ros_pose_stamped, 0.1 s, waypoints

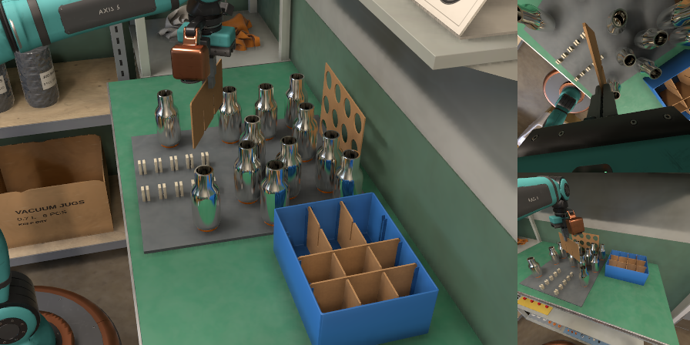R 578 88 315, -1 0 -100, 88 -47 -1, 2. Base. Camera 389 -1082 937, 20 78 -59, 97 -25 0
pose: {position: {x: 0.5784, y: 0.0878, z: 0.3147}, orientation: {x: -0.858, y: -0.514, z: 0.004, w: 0.000}}
gripper: {position: 0.0018}
base: {forward: 0.0000, left: 0.0000, turn_left: 0.000}

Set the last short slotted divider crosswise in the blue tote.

pose: {position: {x: 0.6580, y: -0.0010, z: 0.3025}, orientation: {x: -0.938, y: -0.345, z: 0.012, w: -0.004}}
gripper: {position: 0.0000}
base: {forward: -0.0001, left: 0.0004, turn_left: 0.000}
